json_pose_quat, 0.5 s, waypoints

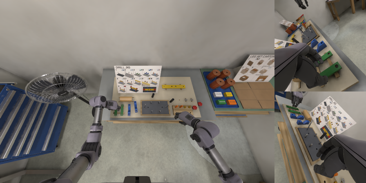R 310 -319 188, 0 0 -100, 82 57 0, 22, tips 15 29 124, 22 66 126, 5 65 125, -11 40 66, -27 38 60. L 419 208 70, 0 0 -100, 0 100 0, 36, tips 15 -21 124, 23 -72 125, 5 -72 125, -11 -40 66, -27 -38 60. Base. Head 0 66. Camera 220 0 928, 41 0 -91, 0 -100 0
{"right": {"position": [0.310, -0.319, 0.188], "rotation": [0.000, -0.462, -0.887, 0.001], "gripper": 0.022, "thumb": [0.015, 0.029, 0.124], "index": [0.022, 0.066, 0.126], "middle": [0.005, 0.065, 0.125], "ring": [-0.011, 0.040, 0.066], "little": [-0.027, 0.038, 0.060]}, "left": {"position": [0.419, 0.208, 0.070], "rotation": [0.000, 0.001, 1.000, 0.001], "gripper": 0.036, "thumb": [0.015, -0.021, 0.124], "index": [0.023, -0.072, 0.125], "middle": [0.005, -0.072, 0.125], "ring": [-0.011, -0.040, 0.066], "little": [-0.027, -0.038, 0.060]}, "base": [0.000, 0.000, 0.000], "head": [0.000, 1.149]}

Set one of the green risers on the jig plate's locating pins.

{"right": {"position": [0.310, -0.320, 0.188], "gripper": 0.021, "index": [0.023, 0.067, 0.125], "little": [-0.027, 0.037, 0.059]}, "left": {"position": [0.419, 0.210, 0.039], "rotation": [0.000, -0.003, 1.000, 0.001], "gripper": 0.023, "thumb": [0.015, -0.029, 0.124], "index": [0.023, -0.065, 0.125], "middle": [0.005, -0.066, 0.125], "little": [-0.027, -0.038, 0.059]}}
